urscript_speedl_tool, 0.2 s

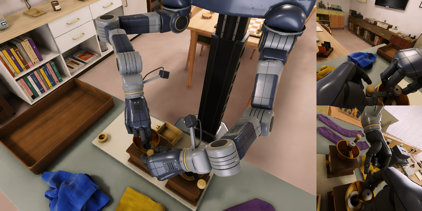R -62 538 380, 0 100 0, 18 0 -98, 30, tips 15 24 124, 24 69 125, 7 70 126, -10 40 66, -21 39 59. L -41 543 308, -36 67 65, 87 -1 49, 16, tips 15 -25 125, 16 -69 126, 6 -43 74, -10 -40 66, -21 -39 59. Base. Camera 1515, -3 73 69, 100 4 0

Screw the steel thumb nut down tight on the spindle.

speedl(in_tool([-0.003, 0.000, 0.001, 0.00, 0.00, -1.56]), a=5) # right
rq_move(173) # right
set_thumb([0.000, 0.000, 0.000]) # right
set_index([0.000, 0.000, 0.000]) # right
set_middle([0.000, 0.000, 0.000]) # right
set_ring([0.000, 0.000, 0.000]) # right
set_little([0.000, 0.000, 0.000]) # right
speedl(in_tool([0.000, 0.000, 0.000, 0.00, 0.00, 0.00]), a=5) # left
rq_move(215) # left
set_thumb([0.000, 0.000, 0.000]) # left
set_index([0.000, 0.000, 0.000]) # left
set_middle([0.000, 0.000, 0.000]) # left
set_ring([0.000, 0.000, 0.000]) # left
set_little([0.000, 0.000, 0.000]) # left
set_base([0.000, 0.000, 0.00])
